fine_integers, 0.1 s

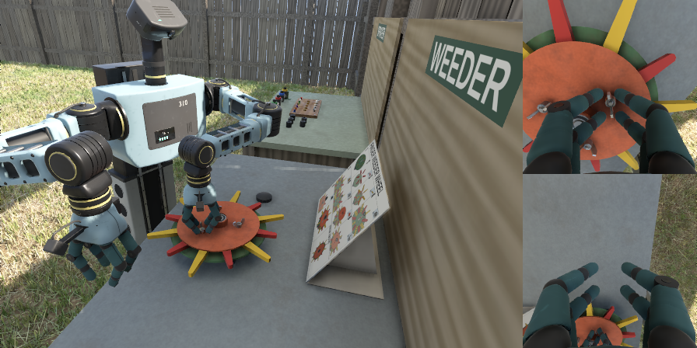R 434 -408 198, 2 -1 -100, -92 -39 -1, 30, tips 19 -23 131, 19 23 131, -19 23 131, -19 -23 131. L 362 -123 99, 0 0 -100, -67 -74 0, 14, tips 19 13 130, 19 -17 131, -19 -13 130, -19 16 131. Base. Camera 898 -578 619, -53 71 -46, 79 61 3
43369,-40786,19813,-26157,17394,-350,2964,1857,-2276,13112,1857,2309,13088,-1857,2281,13100,-1857,-2278,13096,36187,-12308,9909,-29310,11279,9,1364,1864,1327,13047,1857,-1657,13083,-1857,-1289,13010,-1857,1566,13125,0,0,0

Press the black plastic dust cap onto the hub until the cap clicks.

43364,-40822,19801,-26154,17399,-350,2940,1857,-2290,13106,1857,2265,13077,-1857,2207,13063,-1857,-2257,13077,36201,-12377,10150,-29310,11274,7,1505,1865,1635,13118,1857,-1548,13110,-1857,-1564,13011,-1857,1566,13025,-6,-1,3
